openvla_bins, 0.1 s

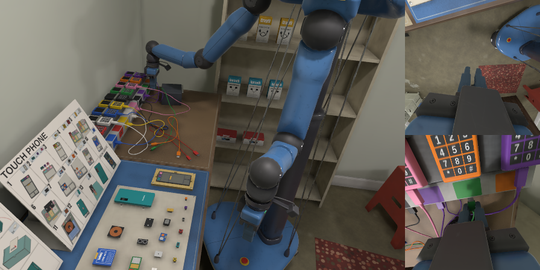R -276 -269 1693, -8 83 55, 11 -54 83, 15. L 131 274 836, -8 83 56, 49 -45 74, 13. Base. Camera 792, 8 -83 -55

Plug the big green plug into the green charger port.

128 129 130 128 128 128 0 128 128 128 128 128 128 36 128 128 128
